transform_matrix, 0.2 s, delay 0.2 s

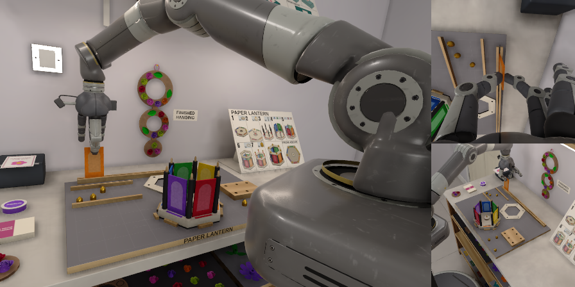R 809 1 132, 4 -2 -100, 93 -36 5, 0, tips 0 -12 174, 30 107 170, 0 10 176, -30 106 171. Base. Camera 38 386 351, 58 -78 -21, -78 -61 10
matrix: 0.364 0.930 0.043 0.809 0.931 -0.364 -0.020 0.001 -0.003 0.048 -0.999 0.132; gripper: 0.000; thumb: 0.000 -0.012 0.174; index: 0.030 0.107 0.170; middle: 0.000 0.010 0.176; ring: -0.030 0.106 0.171
base: 0.000 0.000 0.000

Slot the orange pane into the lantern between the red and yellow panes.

matrix: 0.344 0.938 0.043 0.805 0.939 -0.344 -0.018 -0.001 -0.002 0.047 -0.999 0.168; thumb: 0.000 -0.006 0.172; index: 0.030 0.100 0.174; middle: 0.000 0.001 0.172; ring: -0.030 0.100 0.173
